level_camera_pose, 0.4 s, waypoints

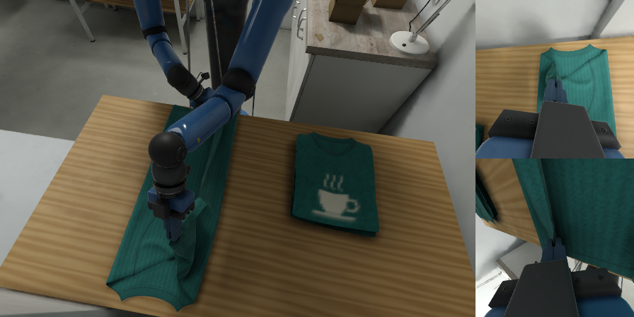R -42 761 644, 63 77 -10, -76 64 12, 5. L -136 620 149, -3 83 -56, -92 20 34, 3. Base. Camera 787, 3 86 51, 100 -3 0
R490690411563577490424564512005 L466655287497583444408520534003 B500500500

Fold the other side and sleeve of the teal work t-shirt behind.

R494690410563577490424564512006 L471655286497583445408520534000 B500480500
